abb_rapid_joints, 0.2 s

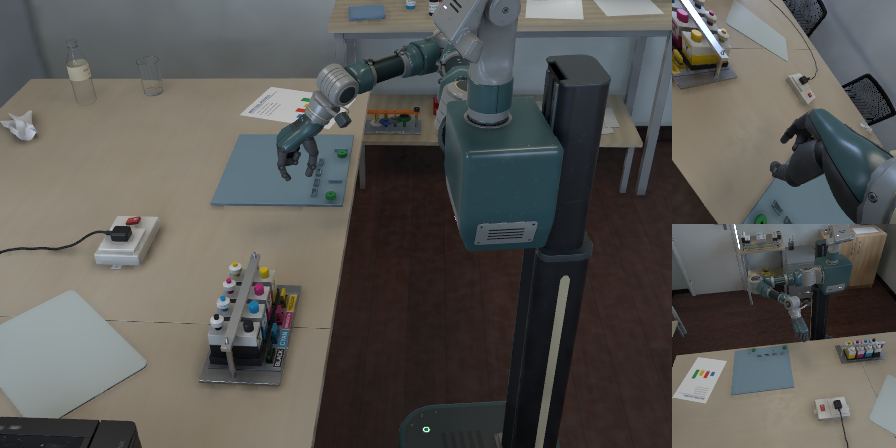R joints 102 99 -102 134 71 -58 24, 403 -310 896, 1 -6 -100, 97 26 0, 19, tips 15 23 124, 16 70 125, 7 43 74, -10 40 66, -22 39 59. Torso joints 599. Base. Camera 311 1151 1768, 1 -82 -57, -100 3 -5
MoveAbsJ [101.6,98.8,-101.8,133.8,70.8,-57.8,24.2], vmax, fine, tool0;
g_MoveTo 19.2;
Set_thumb [15.4,22.6,124.2];
Set_index [15.7,70.4,125.2];
Set_middle [6.5,43.4,73.7];
Set_ring [-9.6,40.1,65.6];
Set_little [-21.6,38.8,59.3];
Set_torso [598.6];
Set_base [0.0,0.0,0.0];

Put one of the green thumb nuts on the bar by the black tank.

MoveAbsJ [99.1,109.5,-101.3,129.4,82.7,-52.8,1.8], vmax, fine, tool0;
g_MoveTo 21.4;
Set_thumb [15.1,21.3,124.3];
Set_index [15.4,72.3,125.3];
Set_middle [6.5,44.0,74.5];
Set_ring [-9.4,40.2,66.0];
Set_little [-21.4,38.6,59.7];
